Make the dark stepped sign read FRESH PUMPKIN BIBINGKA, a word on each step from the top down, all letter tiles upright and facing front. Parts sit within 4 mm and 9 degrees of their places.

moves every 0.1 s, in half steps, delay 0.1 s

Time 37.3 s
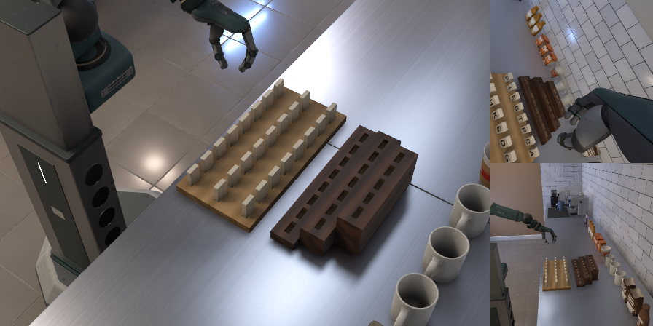C549 R490723512505595470596487474026t515526625i524567626m506567625e386654578

R500464500e502458499
R500474500e504458498
R500486500e502474499
hold
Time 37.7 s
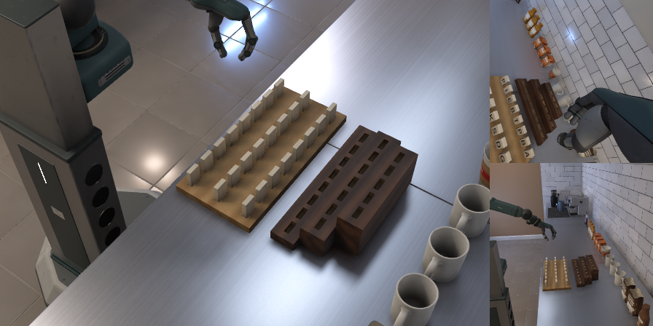C549 R490717512505595470596487474026t515526625i524567626m506567625e387646578

hold
hold
hold
hold
R495496504502500504500
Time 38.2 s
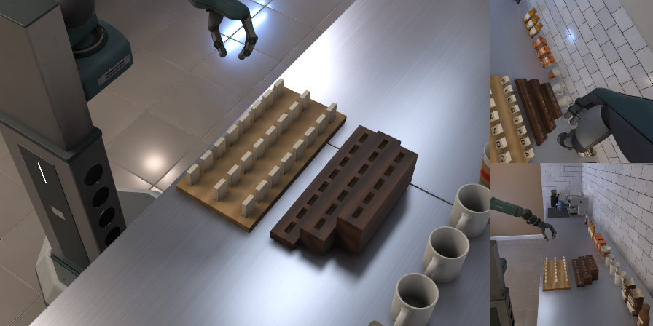C549 R490717512505595470596487474026t515526625i524567626m506567625e387646578

R489498509505500507500
R480520515506500510500
R475546519507500512500
R477574518507500512500
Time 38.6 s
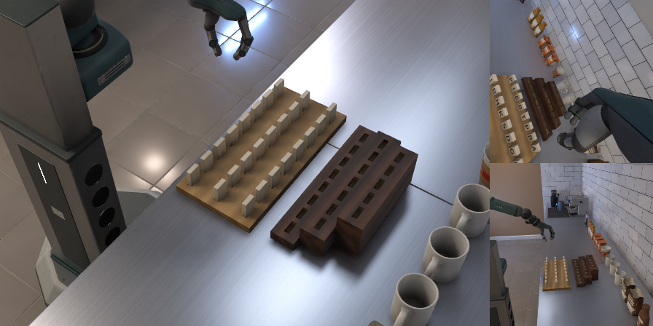C549 R487720514500596473596493474026t515526625i524567626m506567625e386646578

R481592517507500512500
R486602512506500510500
R490604508505500507500
R493606505
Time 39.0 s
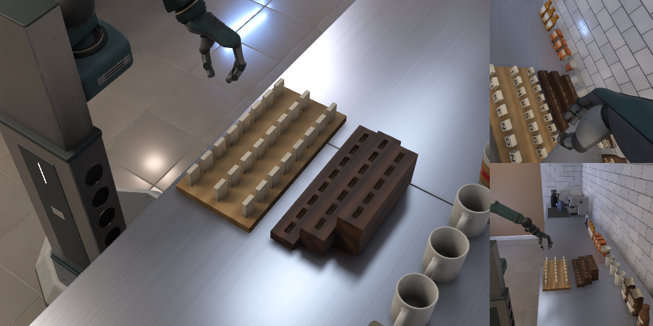C549 R482742518492597478597502474026t515526625i524567626m506567625e393646574

R495604504501500502500
R497592503501500502500
R497576503
R498556501
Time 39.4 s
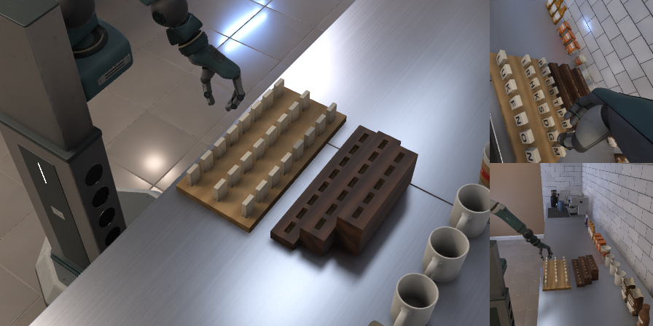C549 R482760518491597479597503474026t515526625i524567626m506567625e402646568

R500536500
R500518500
hold
hold
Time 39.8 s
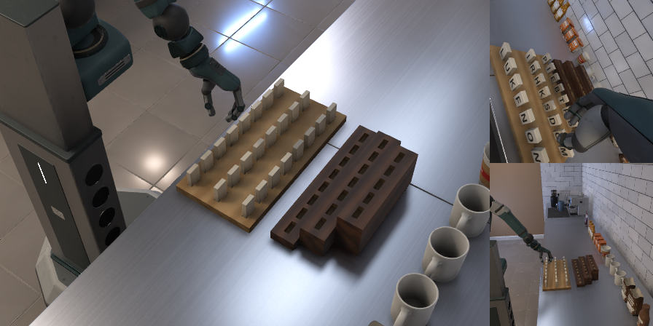C549 R481767518491597479597503474026t515526625i524567626m506567625e409647564

hold
hold
R503506507507508497500
R509514516514518492500
R515534526522530486500
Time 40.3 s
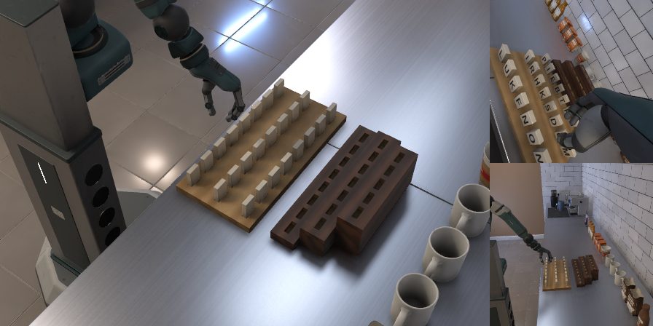C549 R482768520492598484595502468026t515526625i524567626m506567625e410648563

R517552532529538481500
R517566532529540481500
R514568529525534483500
R508554518517522489500
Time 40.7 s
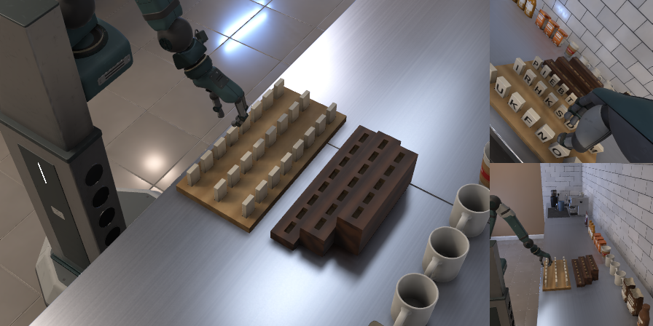C549 R486779526502600503585500447026t515526625i524567626m506567625e418650559

R504534509508510494500
R502514504
R501504502
hold
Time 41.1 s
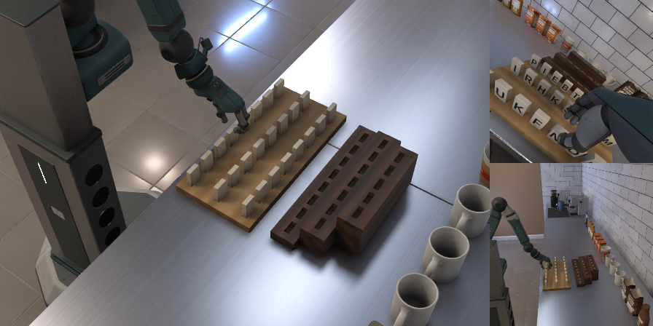C549 R486786528506599508580500441026t515526625i524567626m506567625e426653555

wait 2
R500514500t500506500i500494500m500495500
R500528500
R502532499t500506500i500494500m500495500
R500526500t500505500i500494500m500495500
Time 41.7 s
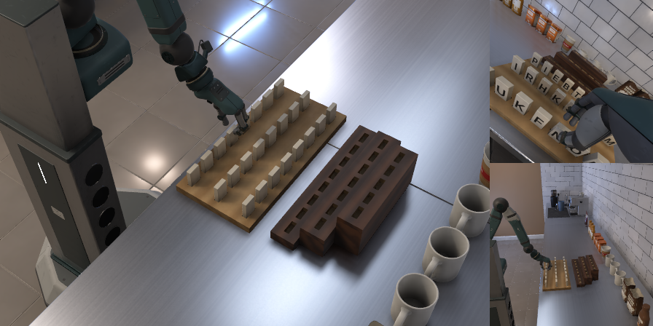C549 R486789528506599508581500441019t515530625i524563626m506563625e429655554

R498514501t500505500i500494500m500495500
Rt500505500i500494500m500495500
Rt500501499i500498499m500499499
Rt500507497i499496498m500497498
